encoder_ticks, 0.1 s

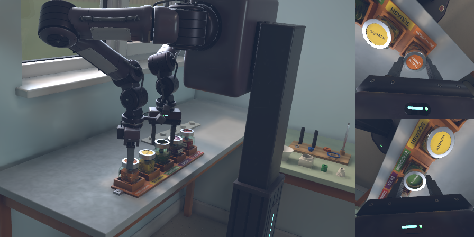R joints 81 19 -115 121 -70 -22 -118, 270 -49 923, 0 0 -100, 79 62 0, 55. L joints 88 36 -128 128 -58 -25 -149, 270 142 911, 0 0 -100, -57 82 0, 55. Torso joints 853. Base. Camera -394 1101 1421, 45 -84 -29, -87 -49 9
2970,2265,743,3425,1250,1802,706,55,3052,2460,592,3509,1386,1767,350,55,853,0,0,2048

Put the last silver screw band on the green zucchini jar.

2968,2266,741,3423,1253,1801,702,76,3052,2458,591,3509,1384,1773,339,76,853,0,0,2048
